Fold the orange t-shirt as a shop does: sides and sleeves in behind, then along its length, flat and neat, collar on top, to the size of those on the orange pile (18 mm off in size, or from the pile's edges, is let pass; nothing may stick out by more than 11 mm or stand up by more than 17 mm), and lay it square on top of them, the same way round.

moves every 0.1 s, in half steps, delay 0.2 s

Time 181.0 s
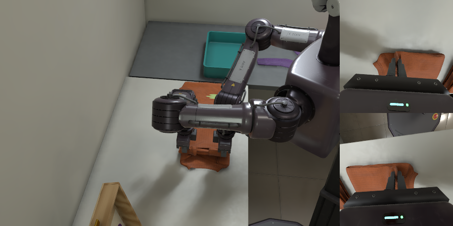C541 R549804533502599514486514402006e578698579 L511804539502599514514486598004e499693468

hold
R502498501
hold
hold
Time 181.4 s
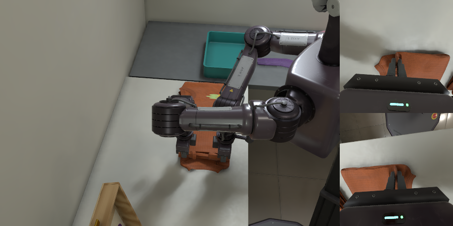C541 R548806530502599514486514402006e578703577 L511806536502599514515486598004e499694466

R502498501500500500512 L502500501500500500514
hold
hold
hold
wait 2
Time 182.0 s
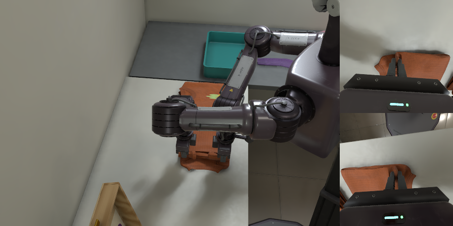C541 R548806531502599514486514402015e578703577 L511806536502599514514486598004e499694467

R502498501500500500512 L502498501500500500512
hold
L502498501499500502497
R504500499 L502498501499500502490
